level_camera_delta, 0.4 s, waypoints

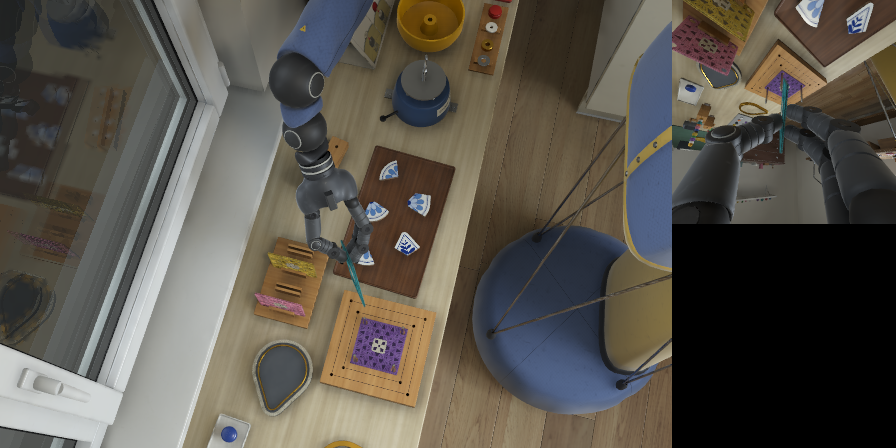R -43 1395 431, 24 76 -60, 93 -2 36, 0, tips 0 -12 176, 15 10 177, -15 10 178. Camera 1625, -4 94 33, 100 5 0

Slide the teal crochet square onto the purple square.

R527512468481541461500t500509496i500494498m500493497
